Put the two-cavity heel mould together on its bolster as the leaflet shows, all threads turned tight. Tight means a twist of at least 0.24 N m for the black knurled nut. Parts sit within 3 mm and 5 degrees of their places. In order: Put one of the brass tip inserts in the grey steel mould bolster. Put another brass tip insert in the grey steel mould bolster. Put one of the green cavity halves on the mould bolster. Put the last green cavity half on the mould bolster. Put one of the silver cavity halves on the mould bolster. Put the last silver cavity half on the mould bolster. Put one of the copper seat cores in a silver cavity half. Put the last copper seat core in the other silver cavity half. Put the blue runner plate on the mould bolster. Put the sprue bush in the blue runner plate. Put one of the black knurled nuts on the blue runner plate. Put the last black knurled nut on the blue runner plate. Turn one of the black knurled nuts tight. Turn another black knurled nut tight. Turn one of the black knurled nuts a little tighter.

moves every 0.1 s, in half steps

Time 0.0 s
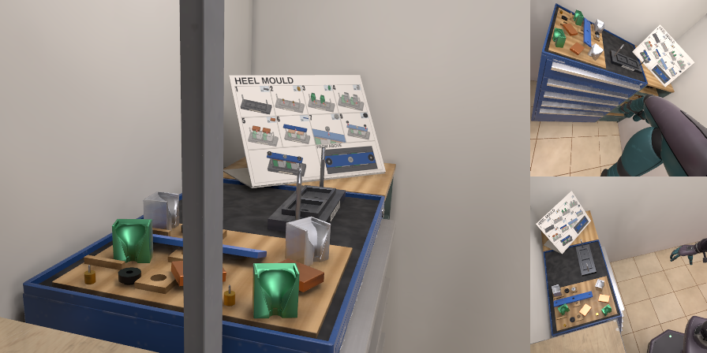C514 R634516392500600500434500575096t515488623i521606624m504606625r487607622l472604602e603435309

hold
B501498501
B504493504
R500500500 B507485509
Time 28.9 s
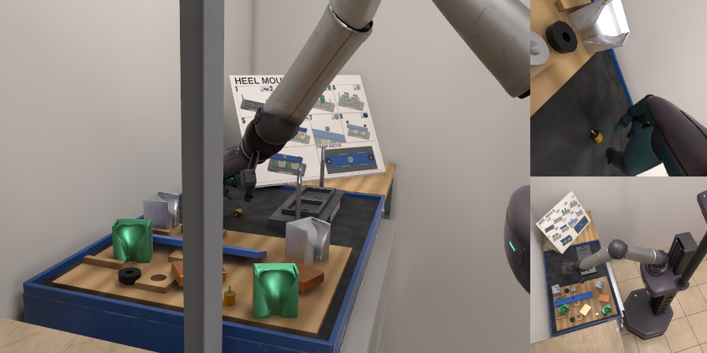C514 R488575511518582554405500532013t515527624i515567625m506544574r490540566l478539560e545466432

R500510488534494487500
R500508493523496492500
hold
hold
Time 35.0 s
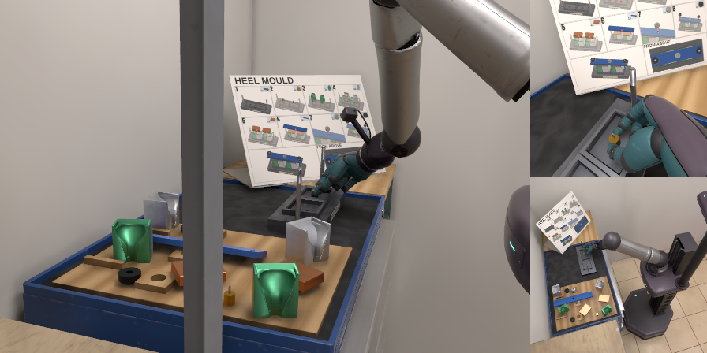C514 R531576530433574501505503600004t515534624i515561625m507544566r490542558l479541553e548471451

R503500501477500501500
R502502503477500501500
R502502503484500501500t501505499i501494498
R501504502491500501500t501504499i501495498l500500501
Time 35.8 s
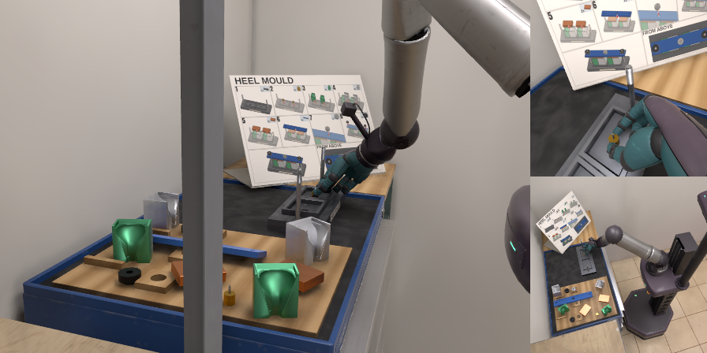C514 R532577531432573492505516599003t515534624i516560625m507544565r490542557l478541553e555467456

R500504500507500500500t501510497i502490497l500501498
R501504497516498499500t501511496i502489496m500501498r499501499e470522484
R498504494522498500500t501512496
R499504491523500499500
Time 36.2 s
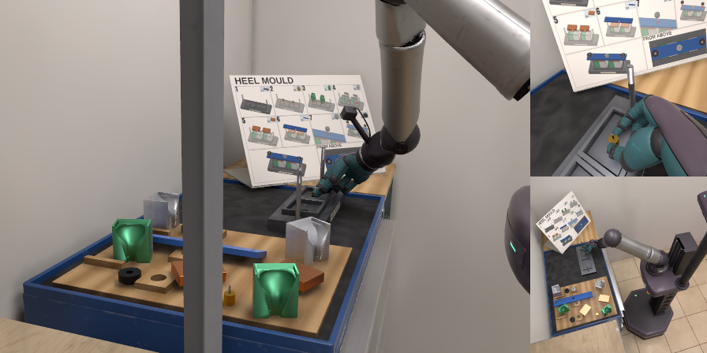C514 R532578531432574498504507600003t515534624i516559625m507545563r490542556l478542551e551470454

R499502491517500501500
R500502493512500500500
hold
hold
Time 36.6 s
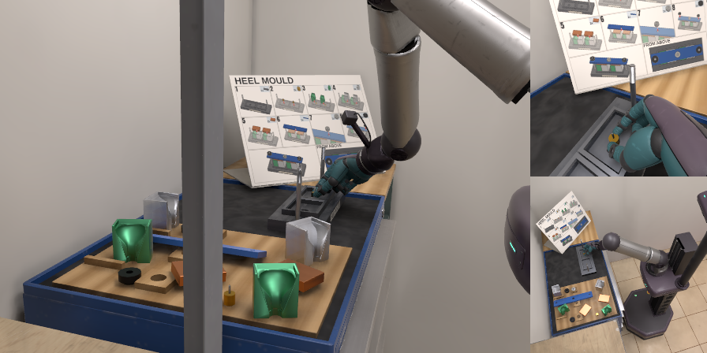C514 R532578530433574503505500600003t516535623i516560625m507545563r490542556l478542551e547472451

hold
Rt500508498i501491497
Rt500503499i500497499
Rt500499500i500501500
Rt500496500i500503500
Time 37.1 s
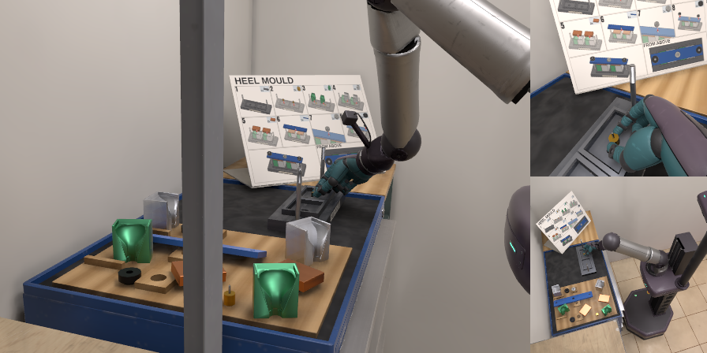C514 R531578530433574503505500600005t516534624i516562625m507545563r490542556l478542551e547472451

Rt500495500i500504500
R502502499
Rt499497500i500503500
Rt499498500i500503500
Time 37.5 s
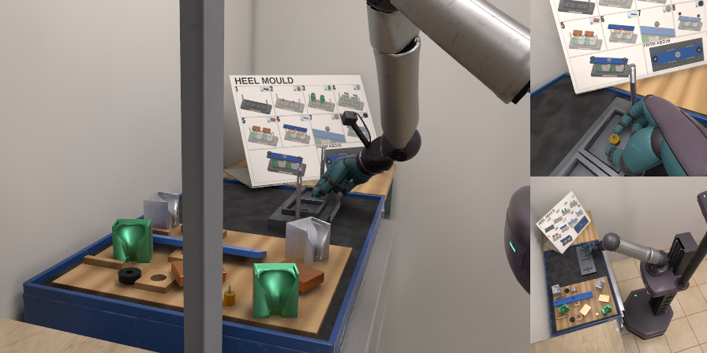C514 R531578530433574503504500600009t517530623i516564625m507545563r490542556l478542551e547472451

R502498499
R502484499499500496500i500503501
R500468500500500488500t499498501
R497464499498500472500i499500500m500499503r500499502l500499501
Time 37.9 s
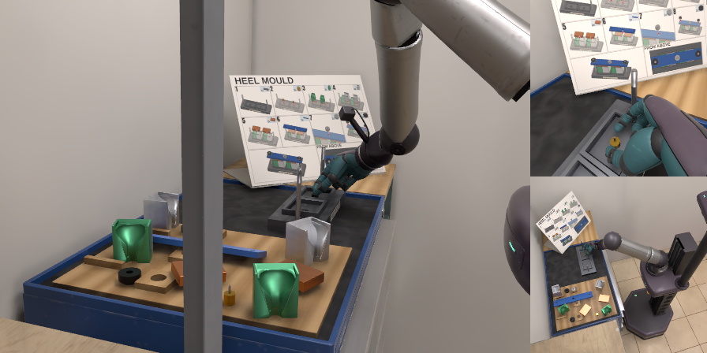C514 R531575530436577503505500600013t516528624i516568626m507545563r490542556l478542551e548470450

R496470498497500456500t499498501m500498506r501497503l500500503
R493478497496500443500m500498507r500498506l501498505e530446459
R494484499496500440500m500500503r500499504l500499503
R497486502498500446500m500500502r500500503l501498504
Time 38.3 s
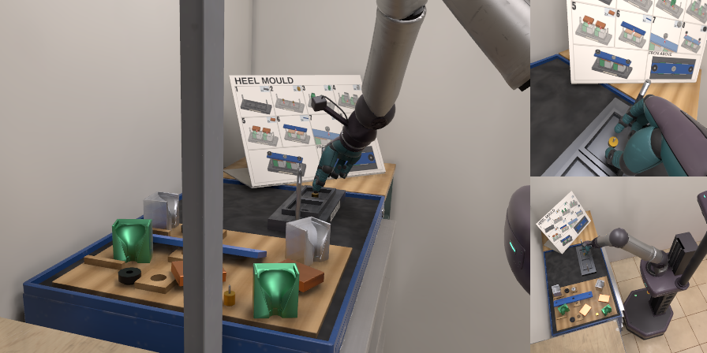C514 R531573529464593500504501600013t515527624i515567625m507543569r490540562l478540556e554460443

R498488504499500455500i500501500m499500502r500500502
R497484507501500461500r500500502l501499503
R496484505502500463500m500500502r500500502
R496488501498500461500m500500502r500500502
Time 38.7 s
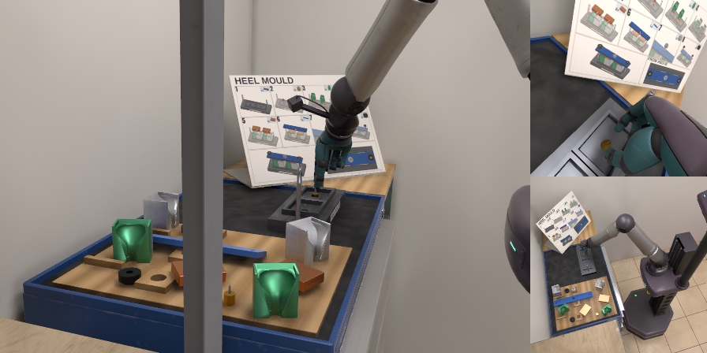C514 R531571531484599501505500600014t515527625i516568625m506543572r490540564l479539559e570453454

R494496494497500466500m500500502
R497498495497500478500m500501502
hold
Rr500500501
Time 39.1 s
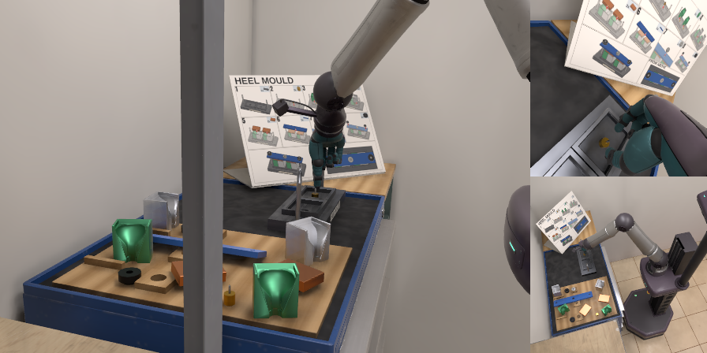C514 R531570530500600500505500600014t515527625i516568625m506544574r490540565l479539559e572454456

R503500498
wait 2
Rt500499500
Rt500495501i500505502m500500505
Rt500484502i501517503m499505523
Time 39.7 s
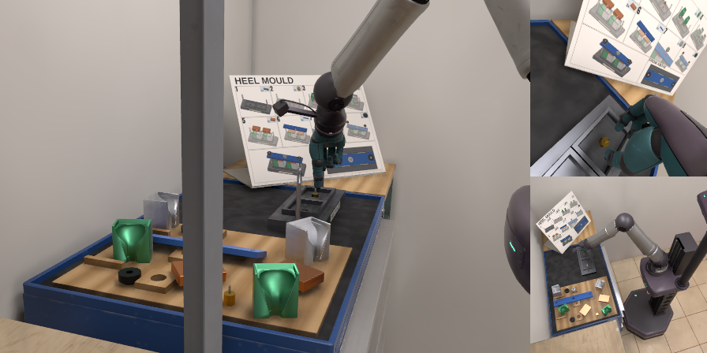C514 R531571530500600500505500600016t515525625i515569626m506544575r490540566l479539559e572454456

Rt500472501i504528501m498527543
Rt500470498i505530497m497548542
Rt500477496i506520496m500550525
Ri505509497m503533507
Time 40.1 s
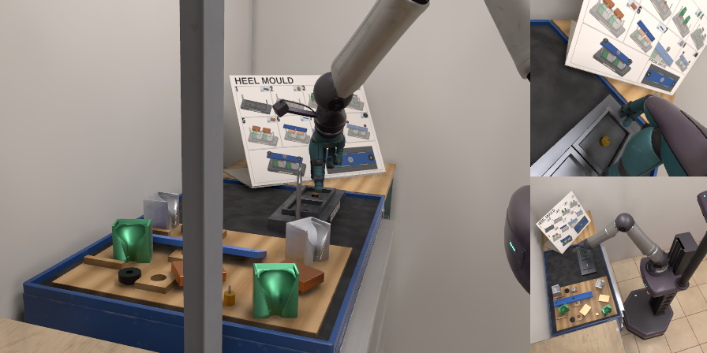C514 R531571530500600500505500600090t515491624i521603625m504590626r490540566l479539559e571454456

Ri503503499m502521500
Rm502519498
Rm501516498
Rm501513497
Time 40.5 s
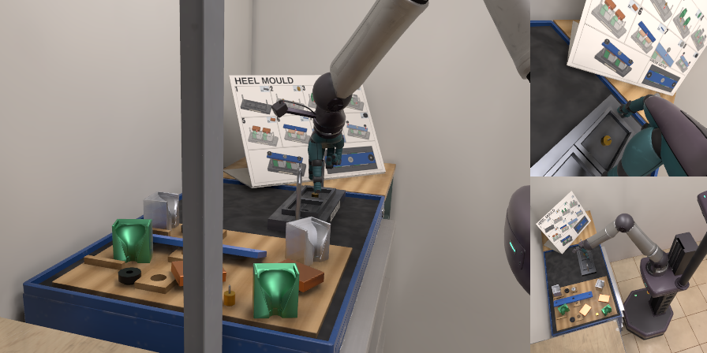C514 R530571529500600500504500600096t515488623i523603625m508607626r490540566l479539559e571454456

Rm499510497
hold
Rm497504499
Rm497502499
Rt500502501i500499500m496499500
R508482504t500517501i500489500m497484501
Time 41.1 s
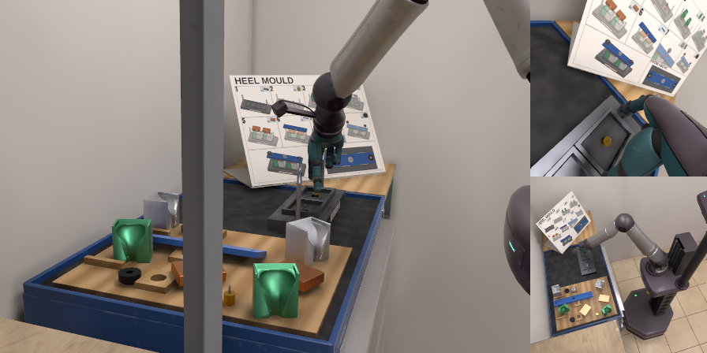C514 R530571529500600500503500600096t515488623i523603625m509611624r490540566l479539559e571454456

R508458504m497484501
R508430502i501492499m498487500
R507410500t500511500i501491500m499488500
R498412479500490500500t500515500i500488500m499488500
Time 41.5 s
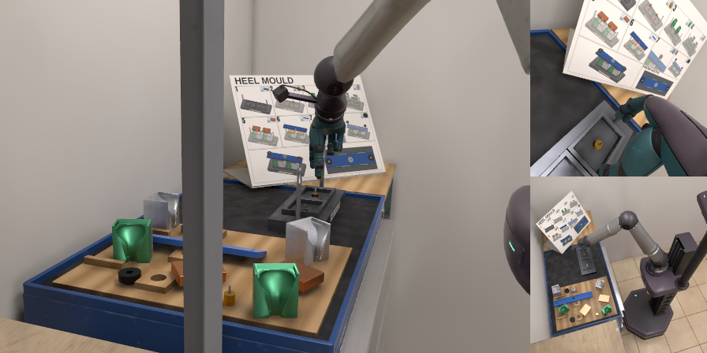C514 R531561530500600500504500600069t515506624i524590626m507591625r490540566l479539559e577450454

R484428446498474501500t500514500i500489500m500488500
R466454405498454501500t500511500i500489500m500488500
R457474377500440500500t500509500i500488500m500488500
R454490361500432500500i500489500m500488500e541468449
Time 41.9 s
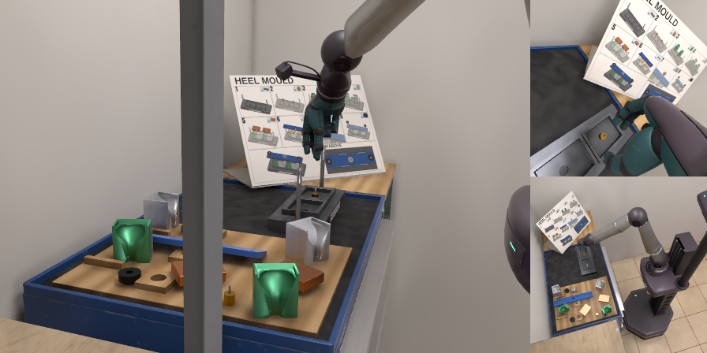C514 R526551517500600500481500598037t515522624i524574626m507575625r490540566l479539559e585442445

R452496354500428500500t501502499i500498499m500498499r500501499e541474456
R452498354500428500500t500502500i500497500m500496500r500501500
R451498353500428500500t500502500i500497500m500498500
R448500352498428501500t500507499i499494499m500495499r500500498l500501498
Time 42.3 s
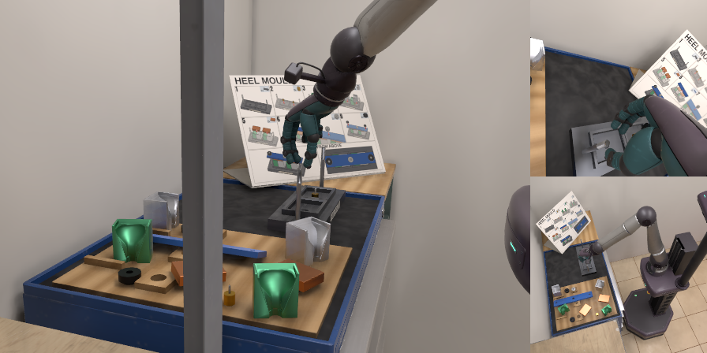C514 R518551491500600501442500581027t515526624i524568625m507569625r490541566l479539559e591438437

R451500353498428501500t500501500i500499500m500499500r500499500l500501500
R452500354498428501500t500499500r500500501l500500501
R452498354498428501500t500497501
R450500356498428501500
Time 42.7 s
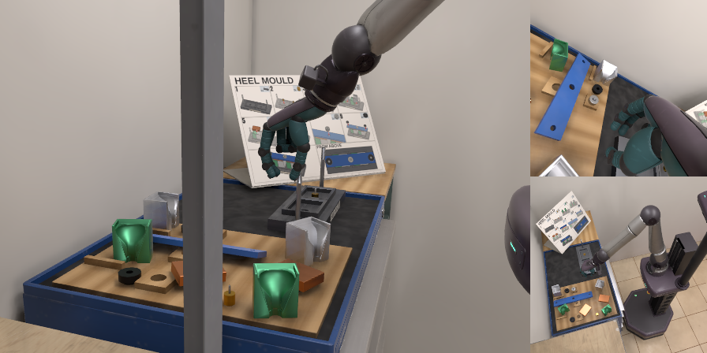C514 R509551465500600501413500549025t515527624i524567625m507567625r490540566l479539560e595437436

R450500356498428501500
R450500356498428501500e493524569
R450498356498428501500e480534583
R450498356498428501500
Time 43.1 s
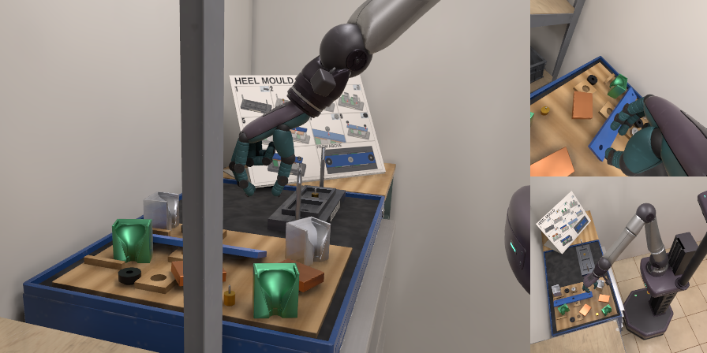C514 R501551440500600501400500507026t515526625i524567625m507567625r490540566l479539560e594440445

R449498357498428501500
R456512371498436501500
R465532396497450499500
R479554432498468501500
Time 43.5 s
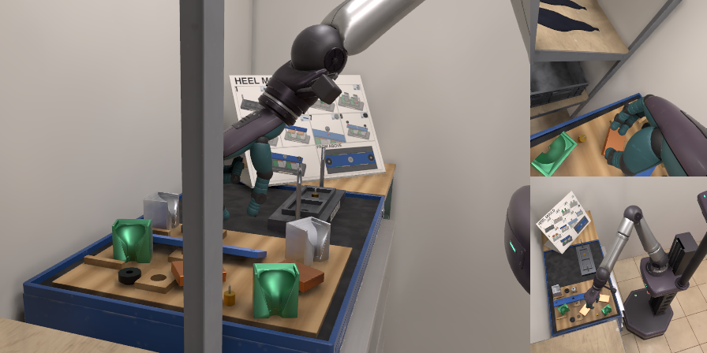C514 R493553417500600500405500469026t515526625i524567625m507567625r490540566l479539560e583449458

R490572466498484501500
R500578488
R503574498
R503554501
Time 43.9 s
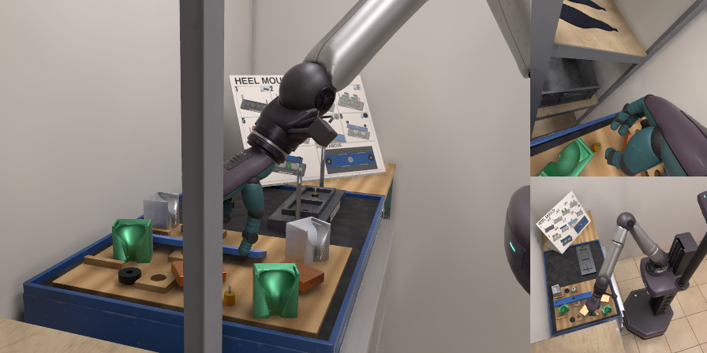C514 R491565413500600500408500462026t515526625i524567625m507567625r490540566l479539560e572453455

hold
hold
R504500502
hold
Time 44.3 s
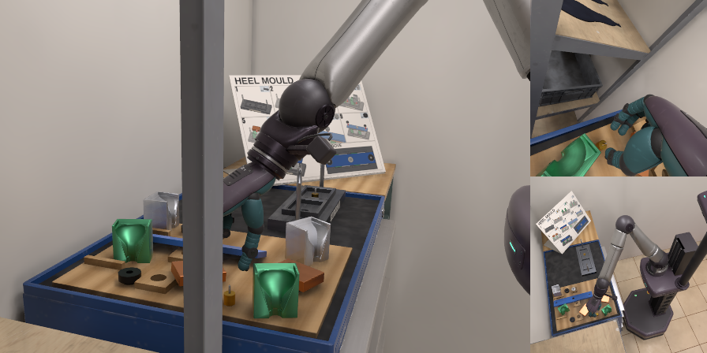C514 R491570413500600500408500462026t515526625i524567625m507567625r490540566l479539560e569453452

hold
R503514501
R504534502
R504550499502498499500
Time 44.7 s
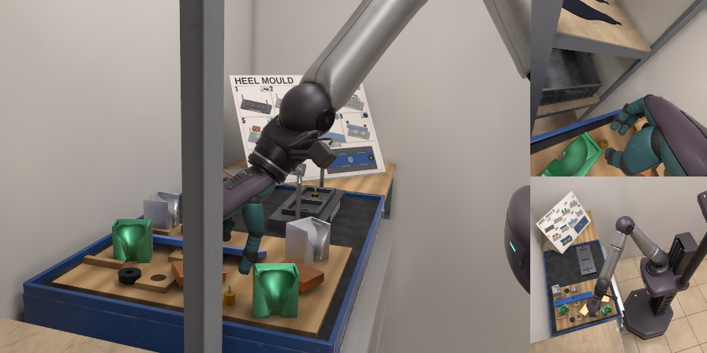C514 R491572413500600500408500462026t515526625i524567625m507567625r490540566l479539560e567453449

R504554499
R503542501
hold
hold
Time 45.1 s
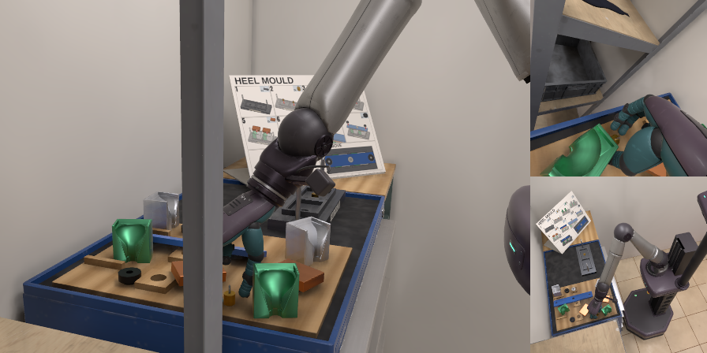C514 R491580413500600500408500461026t515526625i524567625m507567625r490540566l479539560e561454443

hold
hold
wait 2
R504498502
hold
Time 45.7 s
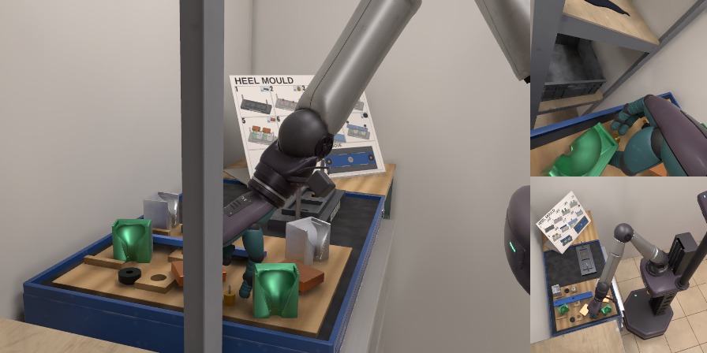C514 R492580413500600500408500461026t515526625i524567625m507567625r490540566l479539560e561454442

hold
hold
Rt500506500i500495500m500495500
hold
Rt500506500i500494500m500495500
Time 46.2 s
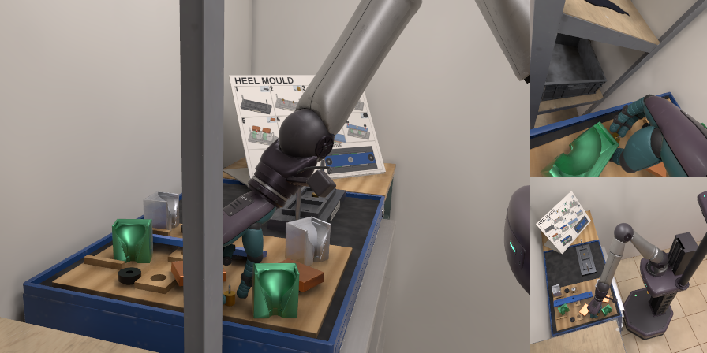C514 R492580413500600500408500461017t515531625i524563626m507563625r490540566l479539560e561454443

Rt500505500i500494500m500495500
Rt500505500i500494500m500495500
Rt500505500i500494500m500495500
Rt500501499i499498499m500499499
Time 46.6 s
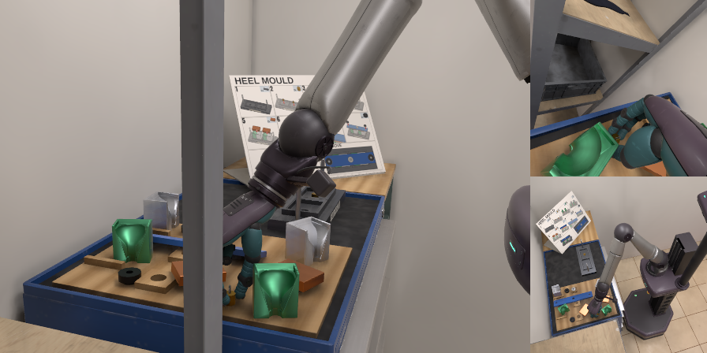C514 R492580413500600500408500461009t515534625i525558626m507559626r490540566l479539560e561454443

Rt501506497i499496498m500498498r500500499l500500499
Rt501512496i499495498m499496498r500500497l501500497
Rt501515496i499493498m499494498
R503494501r500500497l501501497
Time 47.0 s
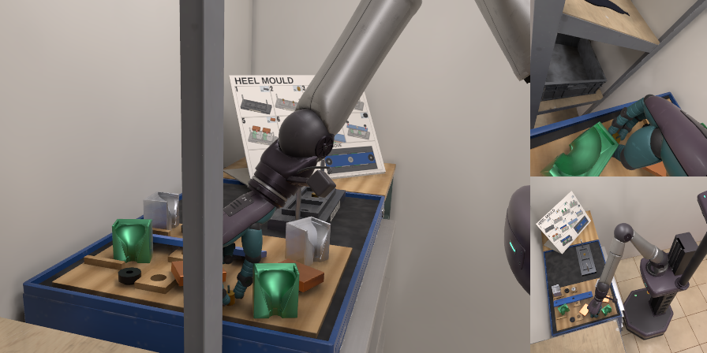C514 R492580413500600500408500461007t515536624i524558626m506559625r490540564l479539557e561454443

R503474501t502512496r500500497l501500497
R503450501i498492497r500500497l500500498
R502426503r500500497l500500498e563498581
R502410503e573502589
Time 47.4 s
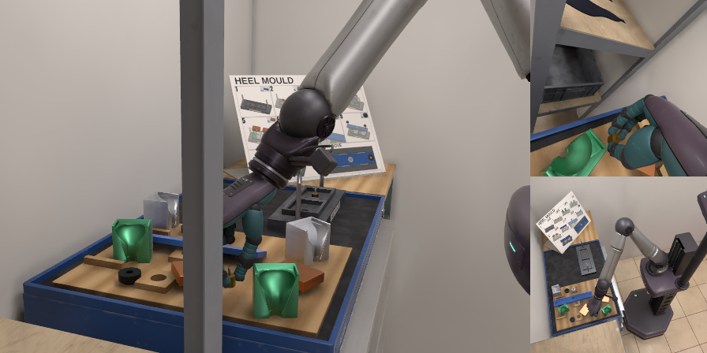C514 R492572413500600501408501461007t515536624i524557626m506558625r490540560l479540554e567453449

R502402503m500494497r500501497l500501498e573504581
R502400503e570502562
R503400505500502500500e564500546
R508406516500504500500r499501498l500501498e565494534
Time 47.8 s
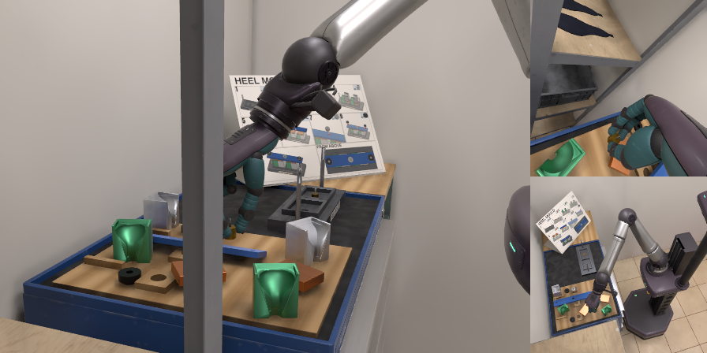C514 R492554414500600501408500462007t515536624i524557626m506558625r490541558l479541552e579453461

R520428549497514499500
R533452586497524499500
R543476613499530498500r500502499
R548490624500532500500
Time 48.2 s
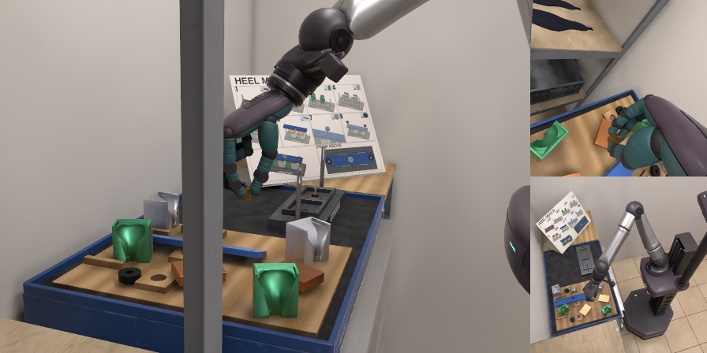C514 R497546429500600500403500475007t515536624i524557626m506558625r490543556l478541551e593450464

R548498627500534500500e575490505
R547500629500536500500e570494504
R547500629500536500500
R549500628500534500500
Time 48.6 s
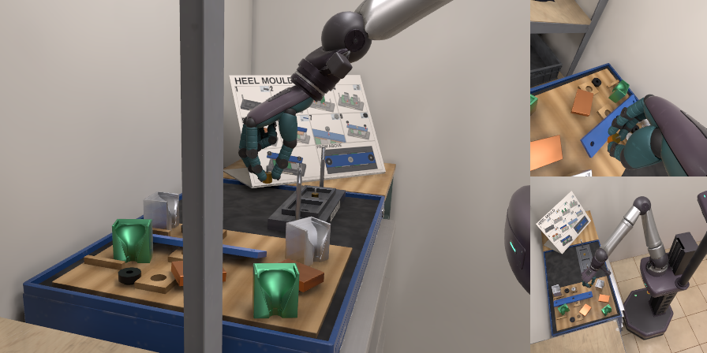C514 R505546451500600500400500496007t515536624i524557626m506558625r490543556l478541551e606449465

R549500628502534499500
R549500628502534499500
R549498628502536499500
R549500628500536500500e538506504
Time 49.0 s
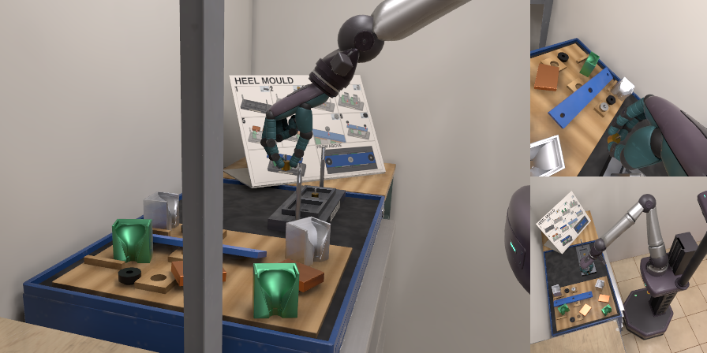C514 R512546474500600500401500517007t515536624i524557626m506558625r490543556l478541551e614449465

R548500627500536500500e533508507
R548500627500534500500
R548502627502534499500
R545512619502532499500
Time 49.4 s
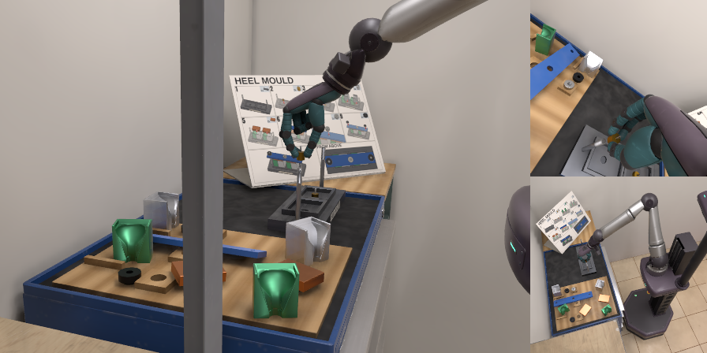C514 R520547497500600499407500537007t515536624i524557626m506558625r490543556l478541551e620450467

R534536588502524499500
R521560553500516500500
R510576522
R504582507
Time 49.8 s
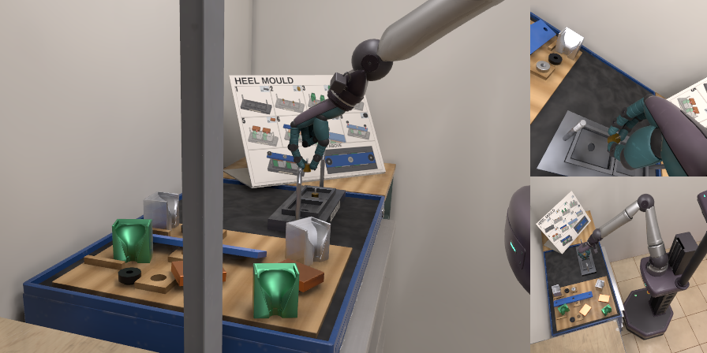C514 R524557507500600499411501546007t515536624i524557626m506558625r490543556l478541551e617453470

R502582499
R501580497
R501574497
R501562497
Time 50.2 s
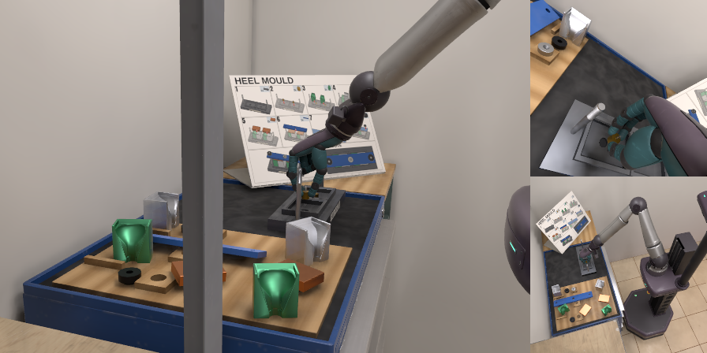C514 R523572507500600499411501546007t515536624i524557626m506558625r490543556l478541551e606455473

R503538498
hold
hold
R502498499
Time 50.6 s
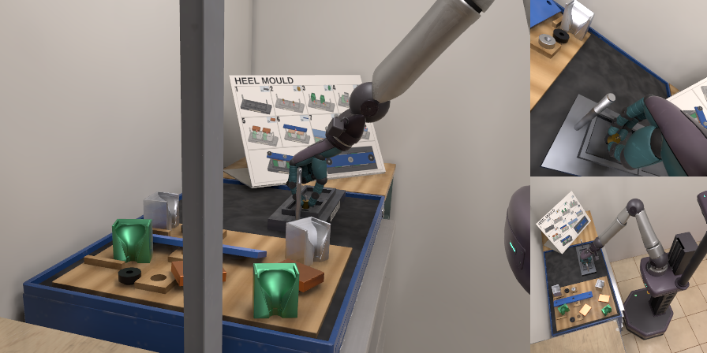C514 R524575507500600499411501546007t515536624i524557626m506558625r490543556l478541551e601455473

hold
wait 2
R501498497
hold
R501500497
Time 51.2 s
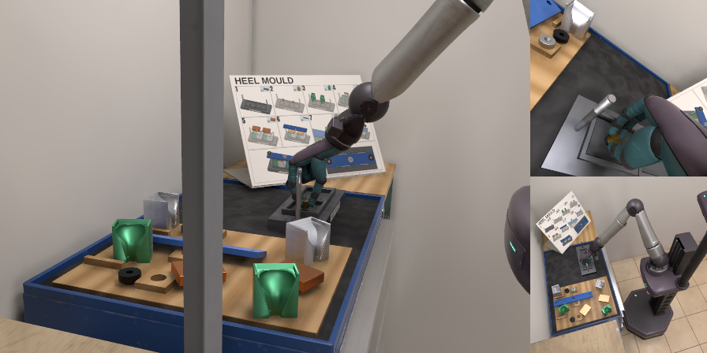C514 R523575507500600499411501546007t515536624i524557626m506558625r490543556l478541551e601455473

hold
hold
hold
R502502496
R501508494
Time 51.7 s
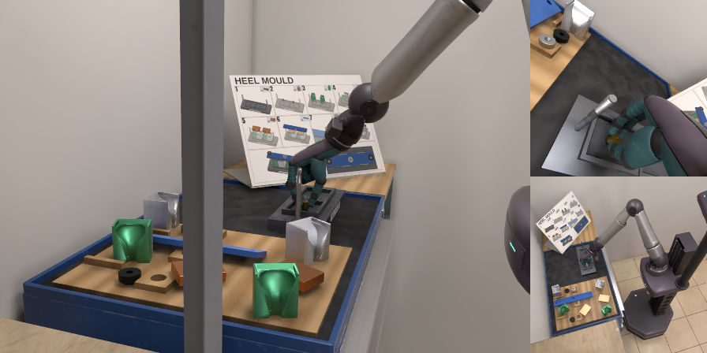C514 R523575506500600499411501546007t515536624i524557626m506558625r490543556l478541551e600455473

R499512496
R501512497
hold
hold
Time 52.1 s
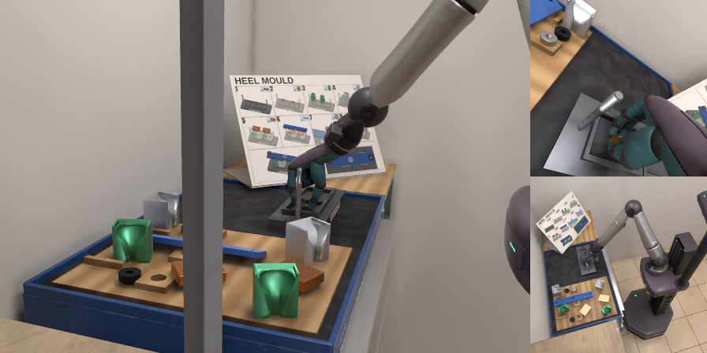C514 R523577506500600499411501546007t515536624i524557625m506558625r490543556l478541551e597456473

hold
Rt501509497i498494498m500496499
Rt500503499i499498499m500499499
Rt500499500i500501500m500501500
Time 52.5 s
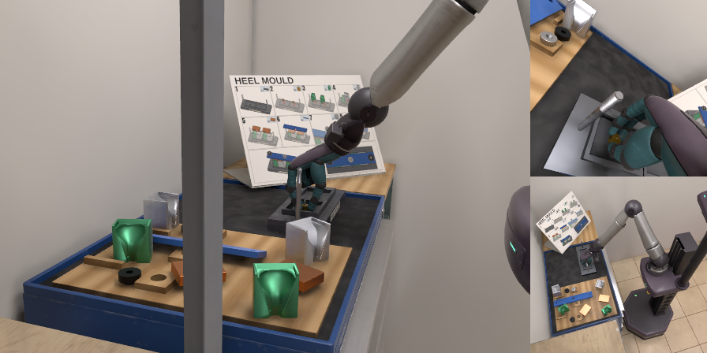C514 R523577506500600500411500546008t514535624i524557625m506559625r490543556l478541551e597456473

Rt500497500i500503500m500503500
Rt500495500i500505500m500505500
Rt501483500i500519500m500517500r500498504l500500503
Rt501468499i501528499m500523500r500499503l500499503
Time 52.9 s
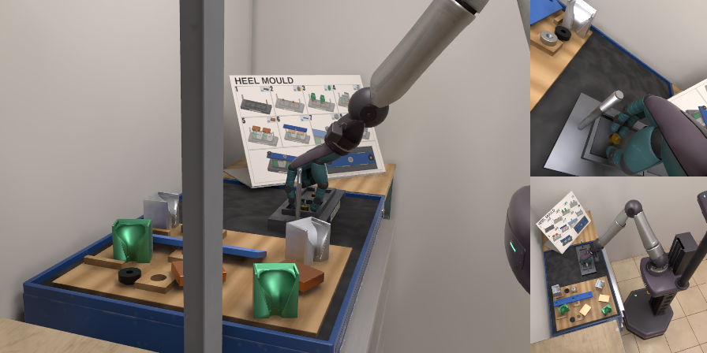C514 R523577506500600500411500546025t515527624i524569625m506566624r490542558l478541552e597456473

Rt501464498i501535498m500532500r500498507l501498506
Rt500461497i499529498m500531499r500499504l500499503
Rt501459497i499531499m501530500r500500504l500500503
Rt500459496i499531498m501527500r500500502l500500502
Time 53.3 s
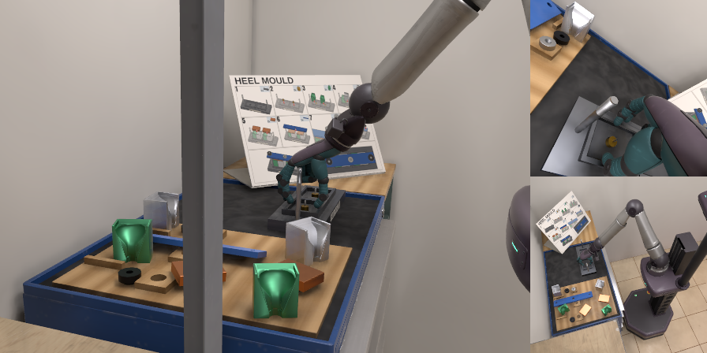C514 R523575506499600500411499546052t517518623i522576624m506593624r490541563l478540557e598455472

Rt500463495i501532497m501508500r500500502
Rt502465496i502535497m500491502r500500502
Rt501466496i502538496m500487502r500500502l501500501
Rt501467496i503541495m500489501r500499501
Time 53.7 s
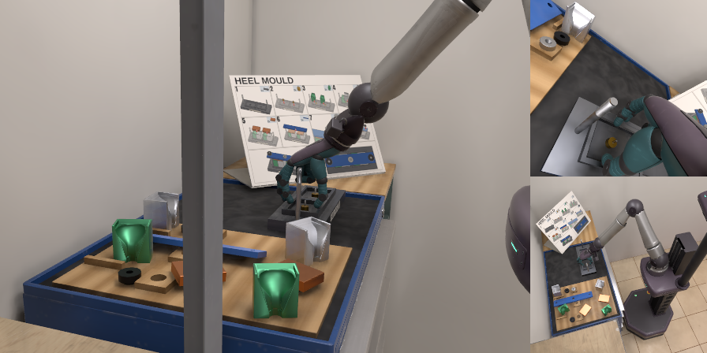C514 R523575506499600500411499545052t517517624i522575624m506593625r490541566l479540559e599455473

Rt501470496i504543493
R506516498t501472497i504544493l500500501
R503494498t502474497i504544492
R502468499t502475498
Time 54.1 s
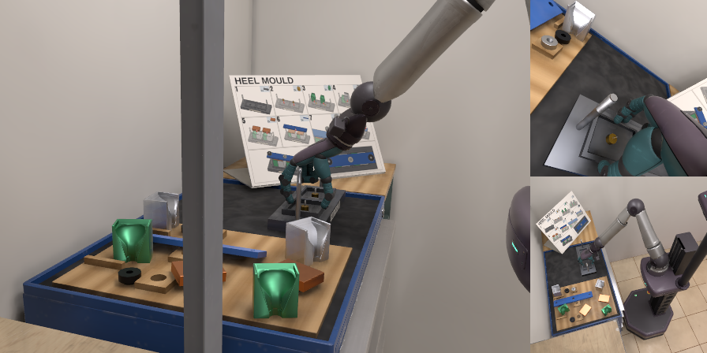C514 R524574506500600499411501546077t519500622i523588625m507594625r490540566l479539560e601455473

R496434498500502500500t499490499e559486492
R494406492500508500500t496507502i500497501e560472470
R496394464500526500500t496510502i498477507e512434413
R494394437499546498500t497507502i498474507e462412355
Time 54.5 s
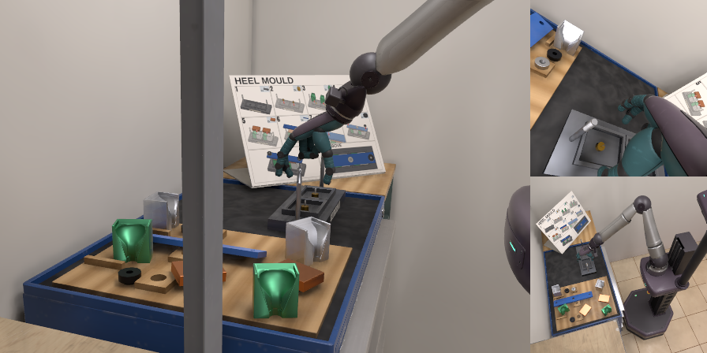C514 R523559503500600499415501553077t516503623i524600623m507590625r490540566l479540560e608450467

R487416415501560497500t499503501i499484503e434414335
R484438410502566499500e443440351
R483460408500570500500
R484474403501576502500
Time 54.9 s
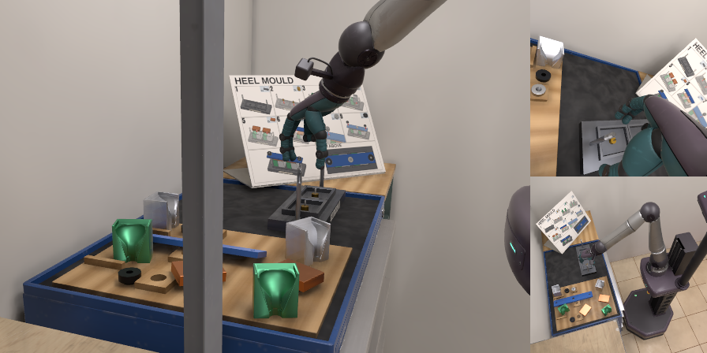C514 R520549489501600499438501579070t515505624i524590625m507590625r490540566l479540560e599438441

R484484396501582502500
R482494390503586501500
R481498388502588499500
R480500386499588498500
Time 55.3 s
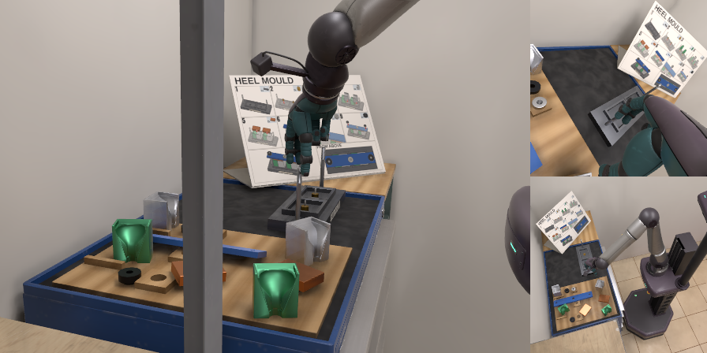C514 R517547468499600500491500600070t515505624i524590625m507590625r490540566l479540560e591438433

R481502383499588498500
R481502383499588498500
R481502383499588498500
R482502385499586498500
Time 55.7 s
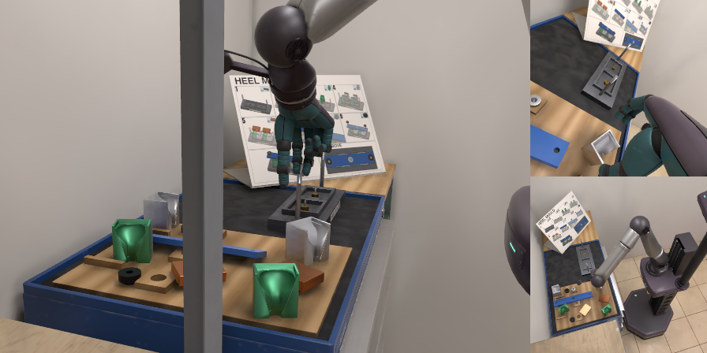C514 R513547448499600501542500591070t515505624i524590625m507590625r490540566l479540560e577442432

R483502384496586498500
R483504384496588498500
R483504391496584498500
R486508406498572497500
